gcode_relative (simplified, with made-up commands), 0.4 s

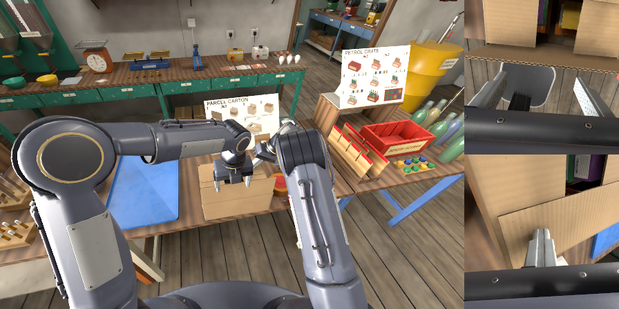R 607 -90 969, 3 54 -84, -18 83 53, 0. L 426 -3 1072, 5 0 -100, 21 -98 1, 90. Base. Head 0 45. Camera 52 0 1593, 71 0 -71, 0 -100 0

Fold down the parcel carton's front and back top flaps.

T2 G91 G1 X30.3 Y6.8 Z-23.7 A0.2 B-0.4 C-0.1 S89.9
